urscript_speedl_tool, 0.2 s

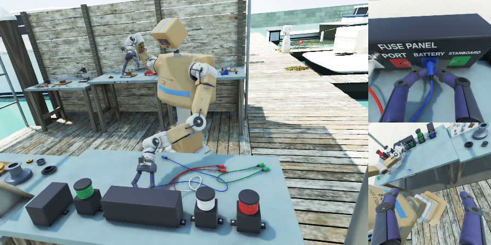R -399 280 1580, 0 73 -68, -87 34 36, 126, tips 0 -74 146, 0 74 147. L -237 658 751, -16 58 -80, -98 0 20, 8, tips 0 15 146, 0 -10 145. Base. Camera 1562, -3 41 91, 100 8 0

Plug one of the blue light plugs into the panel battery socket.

speedl(in_tool([0.000, -0.001, 0.001, 0.00, 0.00, 0.00]), a=5) # right
rq_move(0) # right
set_thumb([0.000, 0.000, 0.000]) # right
set_index([0.000, 0.000, 0.000]) # right
speedl(in_tool([0.013, -0.002, 0.015, 0.00, 0.00, 0.00]), a=5) # left
rq_move(255) # left
set_thumb([0.000, -0.031, -0.031]) # left
set_index([0.000, 0.032, -0.043]) # left
set_base([0.000, 0.000, 0.00])
